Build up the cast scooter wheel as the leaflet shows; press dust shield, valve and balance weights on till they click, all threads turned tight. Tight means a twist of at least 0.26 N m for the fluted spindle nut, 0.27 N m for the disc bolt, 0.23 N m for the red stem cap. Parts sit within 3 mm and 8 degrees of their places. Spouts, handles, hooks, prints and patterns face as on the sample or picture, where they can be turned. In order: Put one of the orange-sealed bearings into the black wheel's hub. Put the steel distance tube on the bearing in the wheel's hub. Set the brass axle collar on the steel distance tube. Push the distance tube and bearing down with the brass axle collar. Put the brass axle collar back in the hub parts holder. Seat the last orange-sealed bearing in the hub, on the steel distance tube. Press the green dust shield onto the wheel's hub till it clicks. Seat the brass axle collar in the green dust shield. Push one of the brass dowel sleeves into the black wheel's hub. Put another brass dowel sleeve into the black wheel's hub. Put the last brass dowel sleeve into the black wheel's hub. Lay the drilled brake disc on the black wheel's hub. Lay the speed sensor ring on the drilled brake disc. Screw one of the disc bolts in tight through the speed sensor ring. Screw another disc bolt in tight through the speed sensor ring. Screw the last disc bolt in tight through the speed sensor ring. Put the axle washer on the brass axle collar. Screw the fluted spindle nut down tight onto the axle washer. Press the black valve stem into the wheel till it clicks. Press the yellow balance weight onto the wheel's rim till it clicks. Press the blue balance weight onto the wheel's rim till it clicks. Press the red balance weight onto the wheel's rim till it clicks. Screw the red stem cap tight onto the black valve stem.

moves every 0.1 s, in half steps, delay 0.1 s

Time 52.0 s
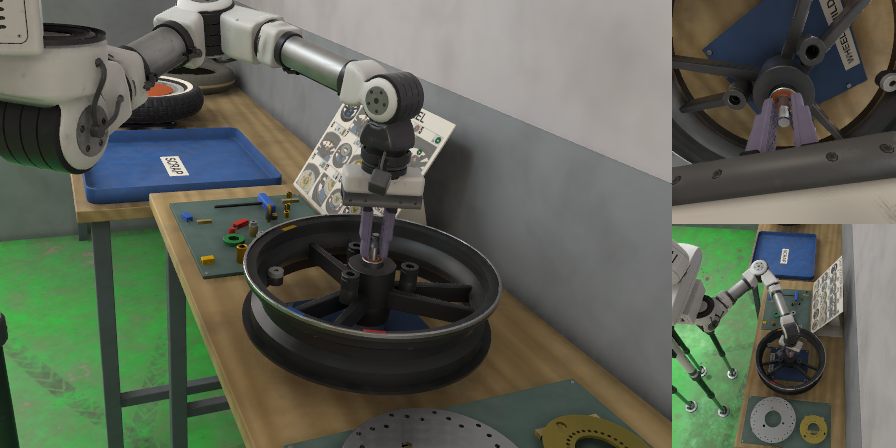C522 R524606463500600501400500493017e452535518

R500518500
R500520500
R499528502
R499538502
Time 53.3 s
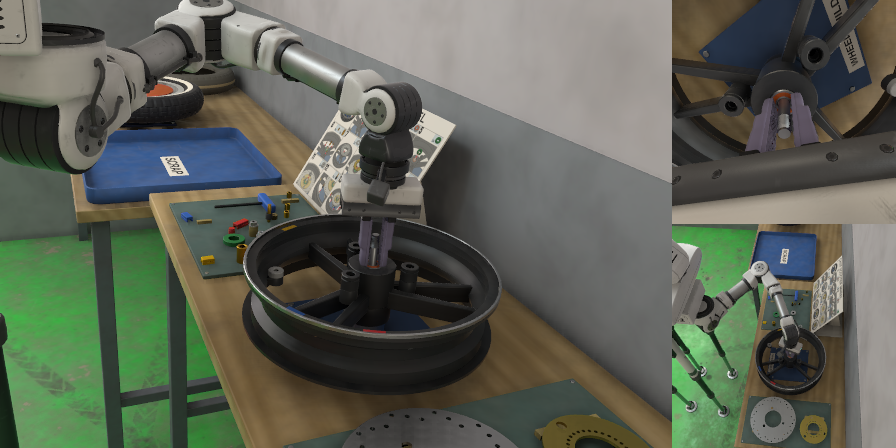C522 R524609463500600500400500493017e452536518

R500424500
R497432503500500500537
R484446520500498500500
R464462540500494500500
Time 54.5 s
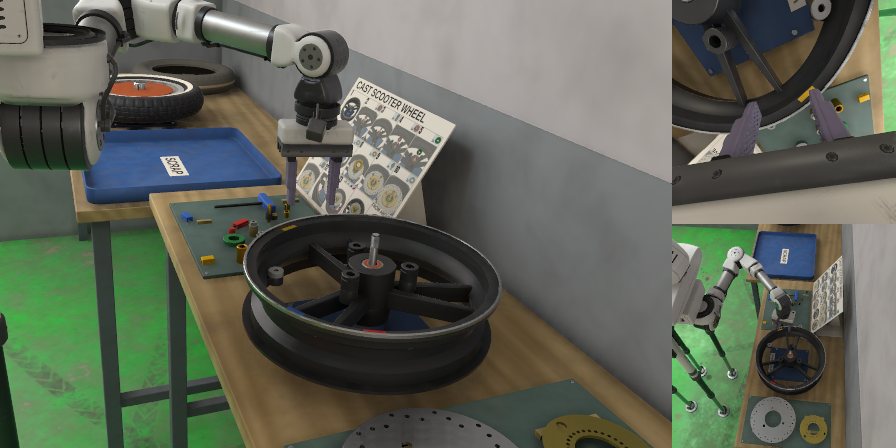C522 R495599495500600500403500475054e406535522

R430528576500488500500
R430528576500488500500
R432528577500486500500
R432528577501486503500
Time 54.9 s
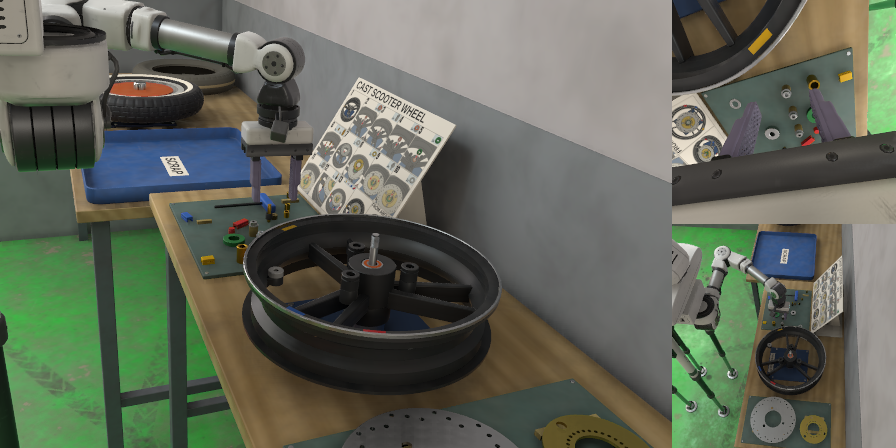C522 R480605512501600500406501465054e387539517

R436538574501486503500
R443550566500488500500
R458566548500492500500
R474574529502496501500
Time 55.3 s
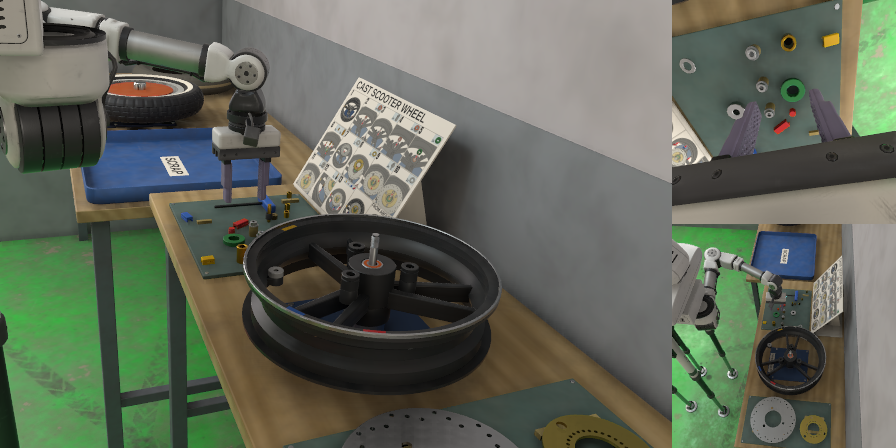C522 R466615527500600500410500456054e377545513

R489560513
R496538505
R500518500
hold
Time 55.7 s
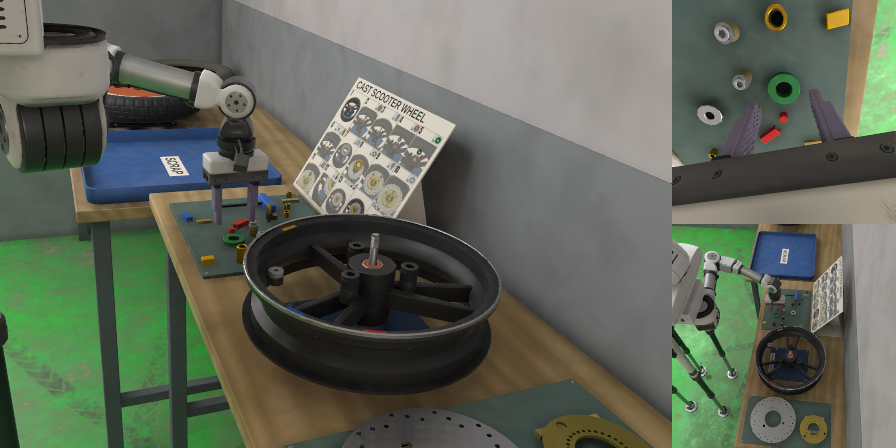C522 R463626529500600501410500456054e376549514

hold
hold
R500500500500490500500
R500500500500476500500
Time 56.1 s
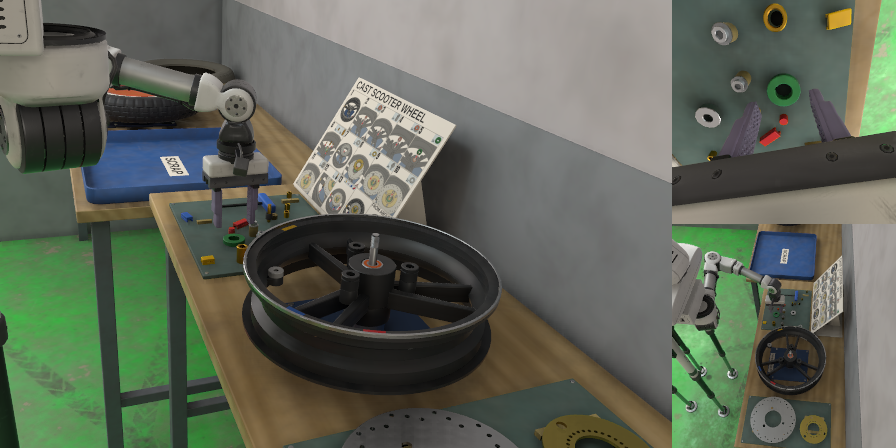C522 R464626529499600501411500455054e376549514

R500502500500458500500
R500504500500444500500
R500506500500436500500
R502510501501436498500e500512500
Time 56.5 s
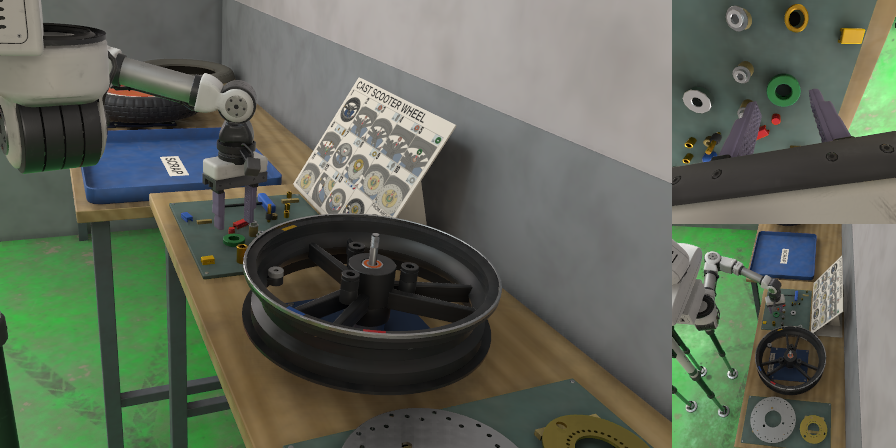C522 R464627529499600501431500427054e376549514

R502526501501460498500e497522501
R500540500500486500500e503526503
R500538500
R501526498500500500460
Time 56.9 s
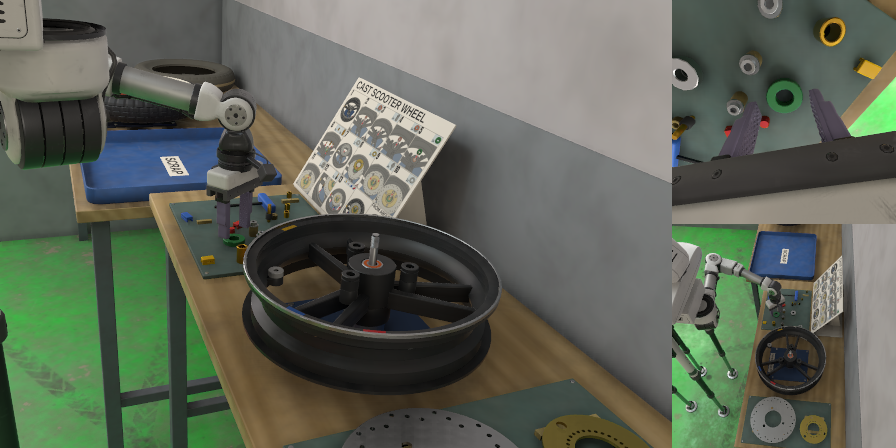C522 R464634529500600501451500413054e377554514

R500508500500500500460
R498502499500500500460
hold
hold
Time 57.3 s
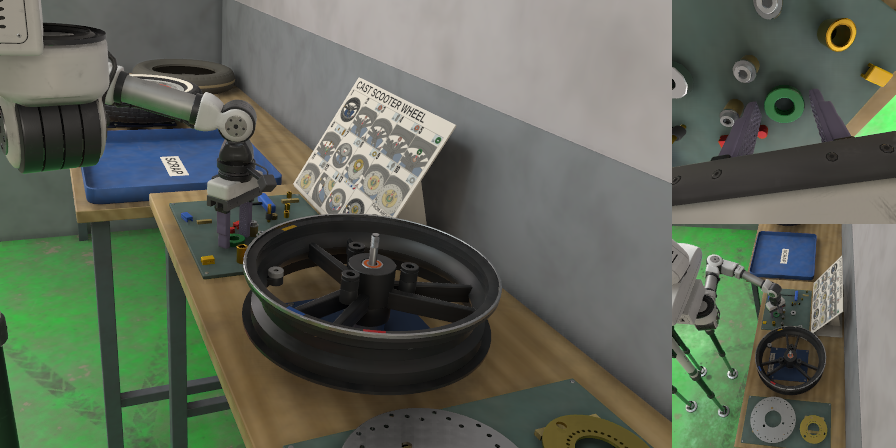C522 R464635529500600501452500413047e377555514

R500500500500500500460
hold
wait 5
R500486500
R500470500
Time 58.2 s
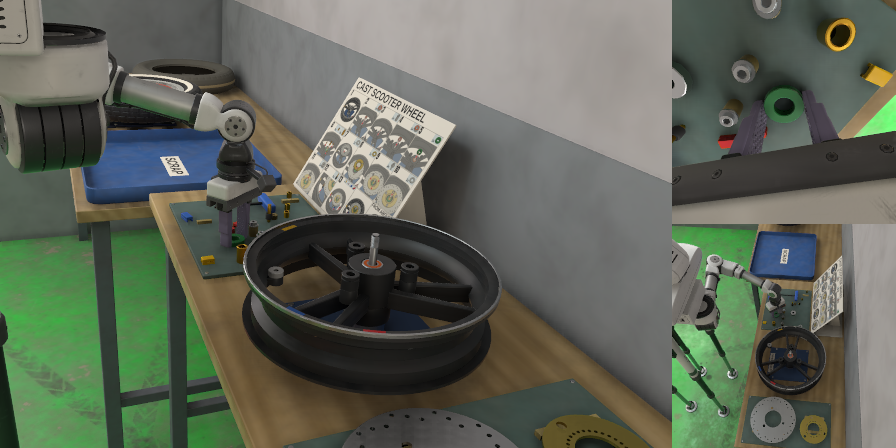C522 R464635529500600501452500412040e377554514

R500452500
R501436498
R507418492
R519412479
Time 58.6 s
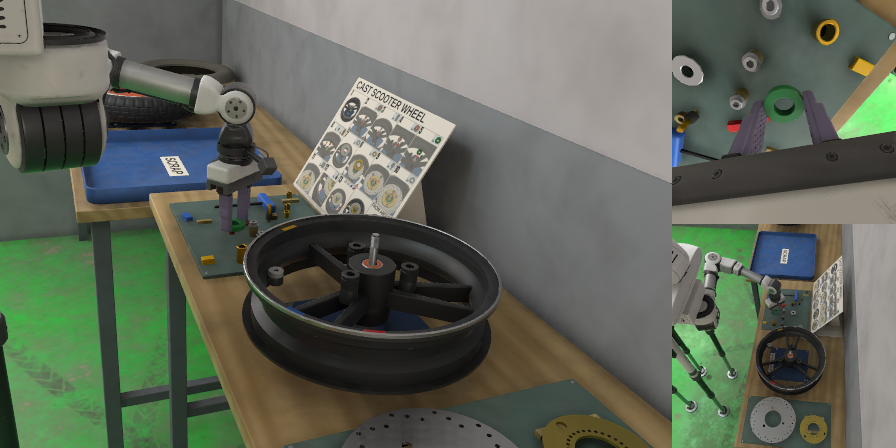C522 R464623529500600501452501412040e376547513

R538428457
R556448438
R563458430
R564462428
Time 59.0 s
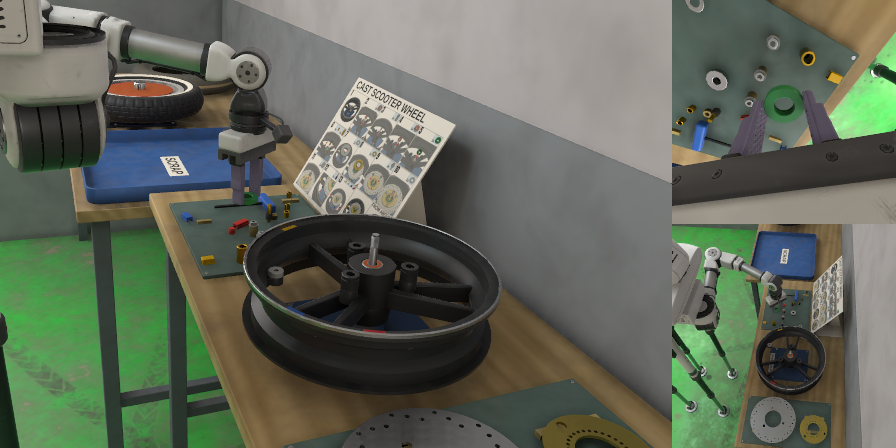C522 R473608519500600501452501412040e385539517

R564464426
R566462427
R566462429e582482516
R566462429
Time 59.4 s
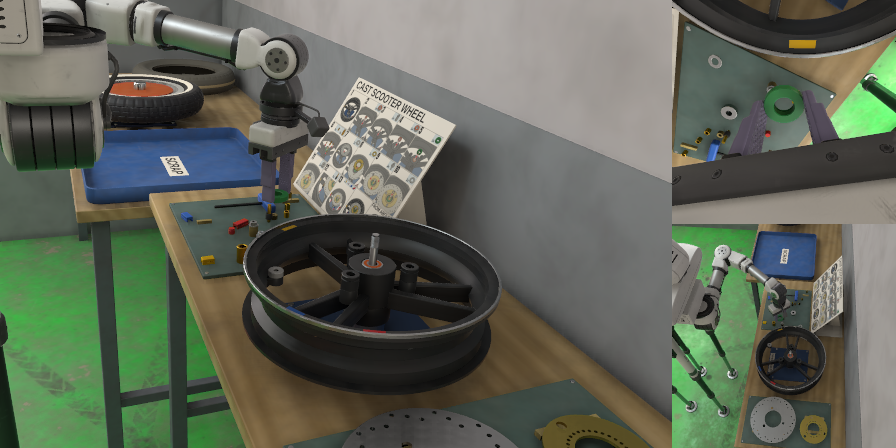C522 R488600503500600501452501412040e402534521

R566464427
R566464427
R564462426
R564462428
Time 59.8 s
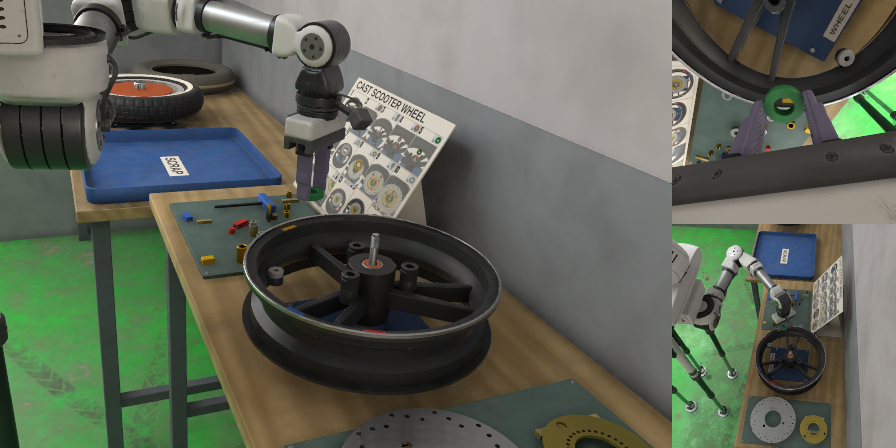C522 R503592486500600501452500412040e422528521

R566462429e596496489
R566464429e598514490
R560468433
R552474441
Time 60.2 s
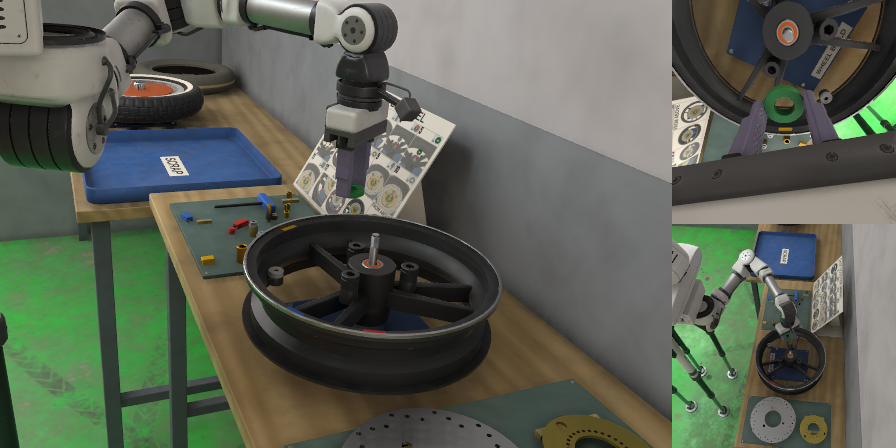C522 R517584471500600500452500412040e443527518

R534494462
R517514483
R506516496
hold
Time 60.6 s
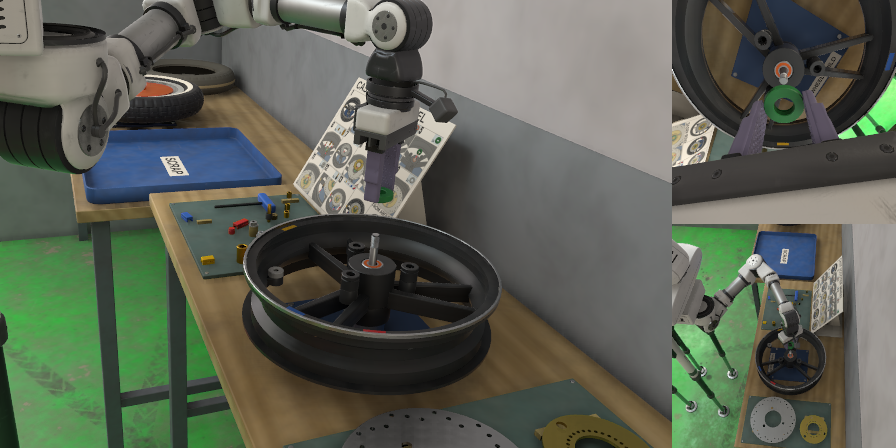C522 R524583464500600500452500412040e450526516

hold
hold
R500512500
R500526500
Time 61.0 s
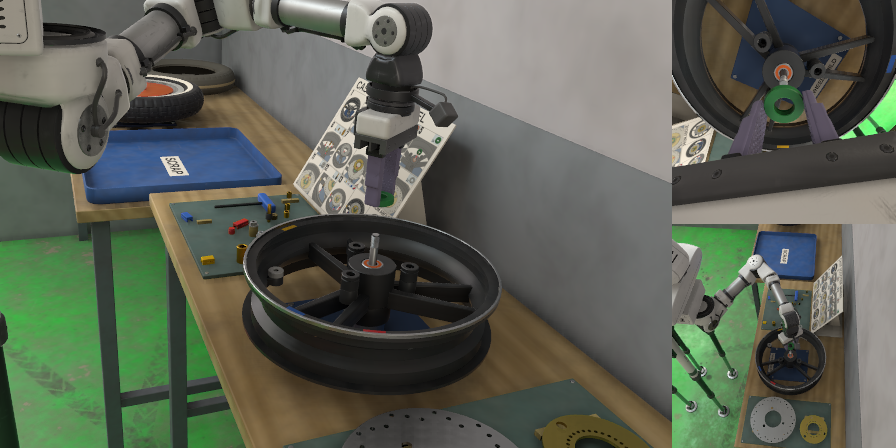C522 R524584463500600500452500412040e450527516

R500542500
R500550500
R500542500
R500530500
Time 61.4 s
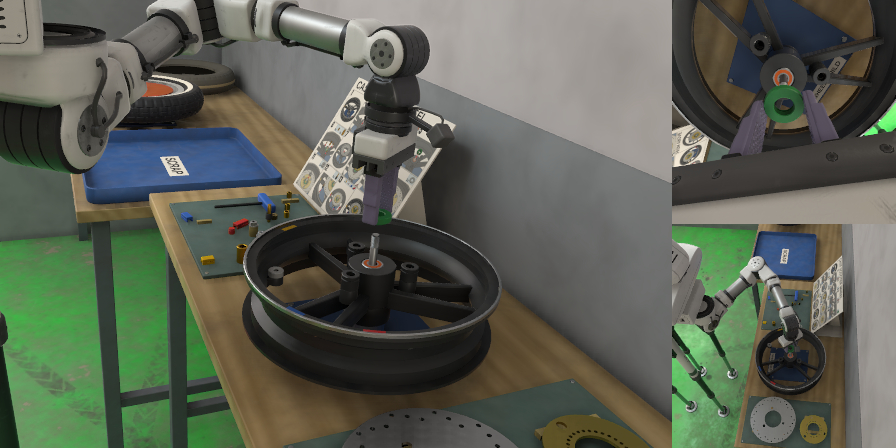C522 R524593463500600500452500412040e450531517

R500528500
R500532500
R500542500
R500550500
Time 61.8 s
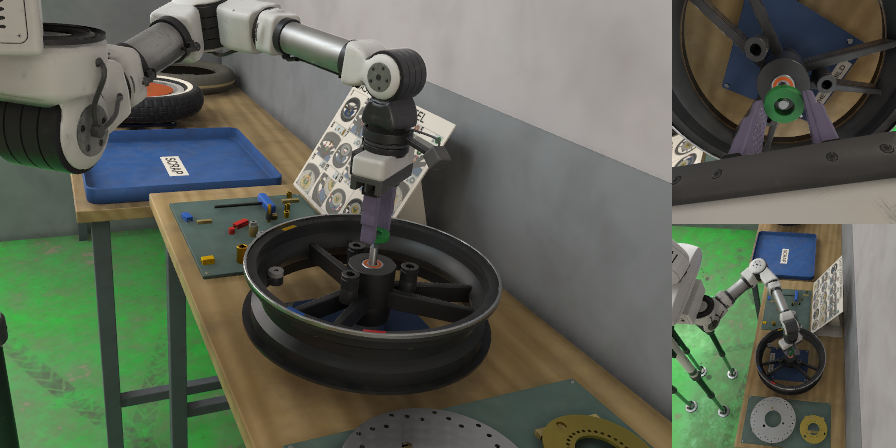C522 R524600463500600500452500412040e451534518

R500544500
R500530500
R500520500
R500518500
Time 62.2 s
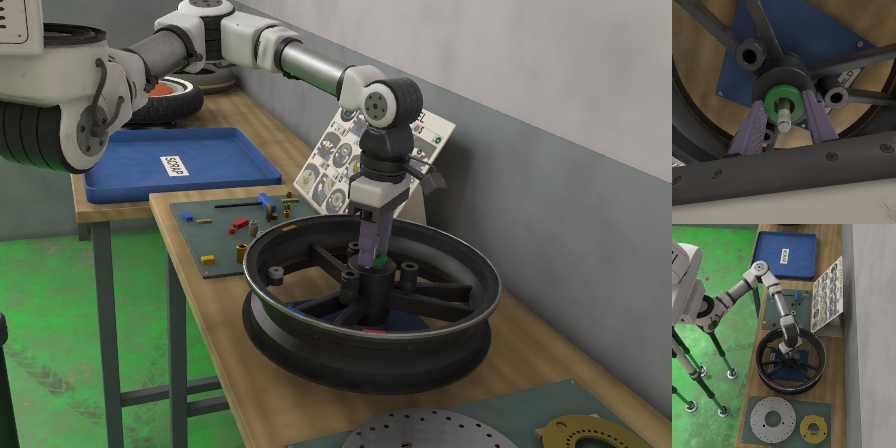C522 R524608463500600500452500412040e452537518

hold
hold
R500514500
R500510500
R500504500
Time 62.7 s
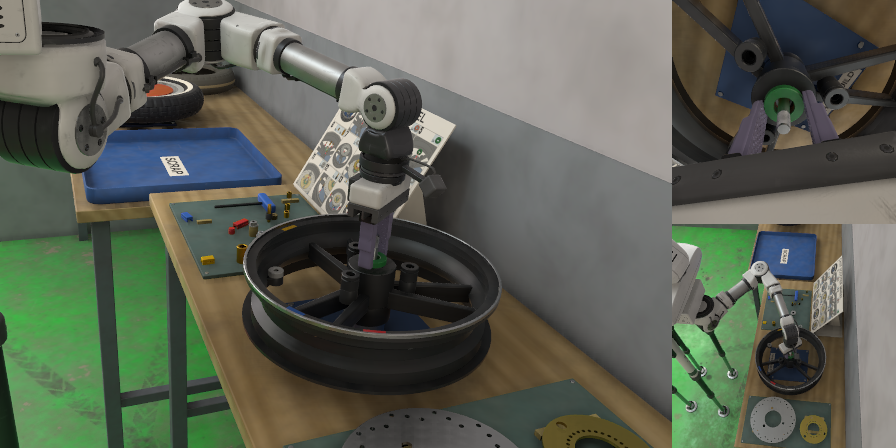C522 R524608463501600501452501412040e452537518

R500502500500500500510
R500500500
hold
hold
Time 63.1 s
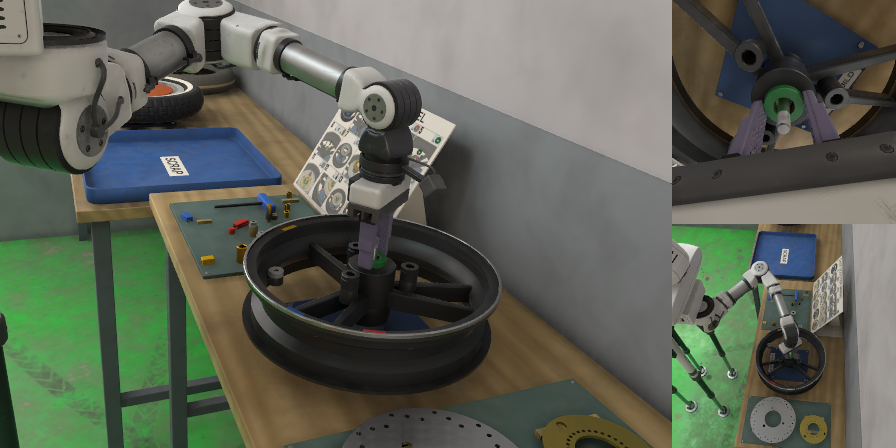C522 R524608463501600501452501413050e452537518

R500498500
R500492500
R500486500
R500484500
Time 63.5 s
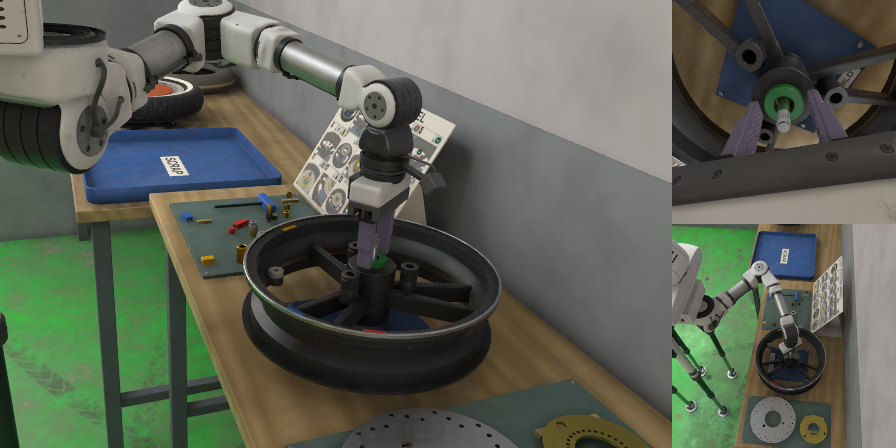C522 R524606463501600501452501413050e452536518

R500488500
R500494500
hold
R500498500500500500472
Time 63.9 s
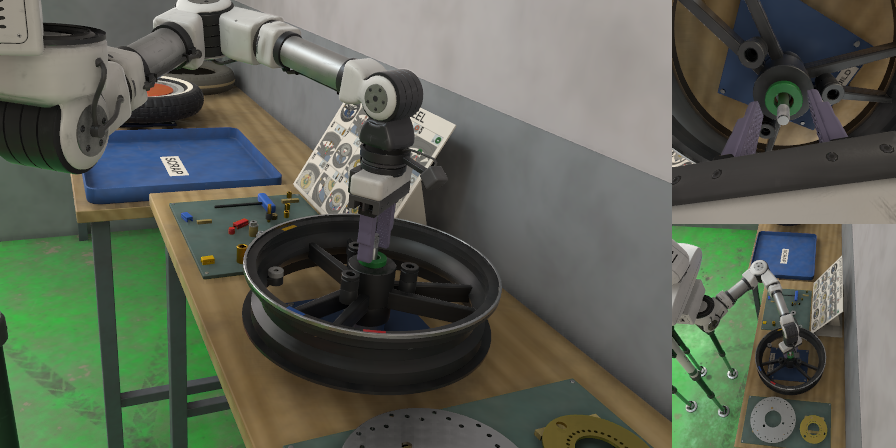C522 R524605463501600500452501412050e452536518

hold
hold
hold
hold
